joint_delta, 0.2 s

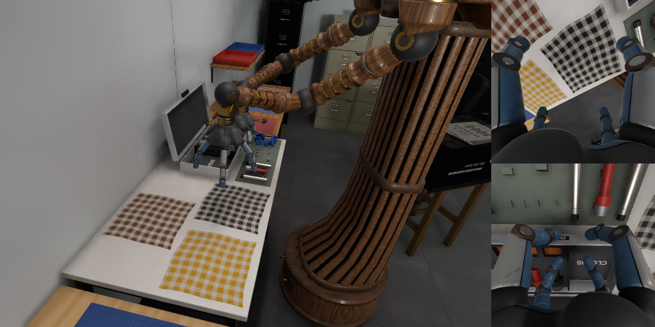R joints 41 56 -101 102 55 -88 29, 596 -99 932, 0 0 -100, 82 58 0, 70, tips 0 -45 179, 45 0 179, 0 45 179, -45 0 178. L joints -50 48 79 104 -50 -107 46, 644 263 1030, 0 0 -100, 0 -100 0, 195, tips 0 110 179, 110 0 179, 0 -110 179, -110 0 179. Torso joints 534. Base. Camera 577 1213 1640, -1 -85 -53, -100 -3 6

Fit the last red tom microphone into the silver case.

R483490490528488488547499t500500500i500500500m500500500r500500500 B500500500
